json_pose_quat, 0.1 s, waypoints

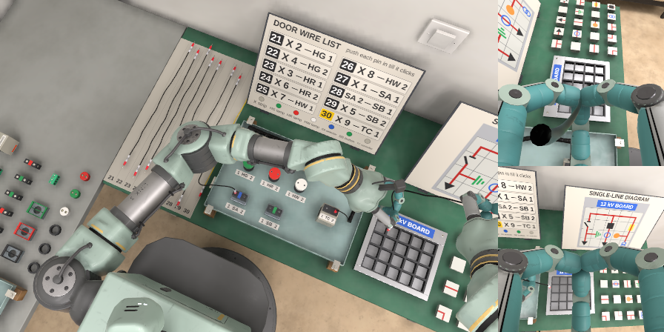R 459 -408 526, 76 -10 -64, -32 -92 -23, 3, tips 0 -7 132, 8 3 132, -10 6 132. L 454 -328 299, 1 -82 -57, -79 -36 50, 0, tips 0 6 134, 6 -4 134, -5 -3 135. Base. Camera 191 -98 1196, 24 11 -96, 41 -91 0
{"right": {"position": [0.459, -0.408, 0.526], "rotation": [0.035, -0.883, 0.198, -0.423], "gripper": 0.003, "thumb": [0.000, -0.007, 0.132], "index": [0.008, 0.003, 0.132], "middle": [-0.010, 0.006, 0.132]}, "left": {"position": [0.454, -0.328, 0.299], "rotation": [0.413, 0.797, -0.389, 0.207], "gripper": 0.000, "thumb": [0.000, 0.006, 0.134], "index": [0.006, -0.004, 0.134], "middle": [-0.005, -0.003, 0.135]}, "base": [0.000, 0.000, 0.000]}

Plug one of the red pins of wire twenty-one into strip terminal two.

{"right": {"position": [0.466, -0.411, 0.496], "rotation": [0.067, -0.901, 0.244, -0.353], "gripper": 0.000, "thumb": [0.000, -0.005, 0.130], "index": [0.005, 0.002, 0.130], "middle": [-0.005, 0.003, 0.129]}, "left": {"position": [0.456, -0.283, 0.339], "rotation": [0.434, 0.826, -0.317, 0.167], "thumb": [0.000, 0.001, 0.130], "index": [-0.001, 0.000, 0.129], "middle": [0.003, 0.002, 0.129]}, "base": [0.000, 0.001, 0.000]}
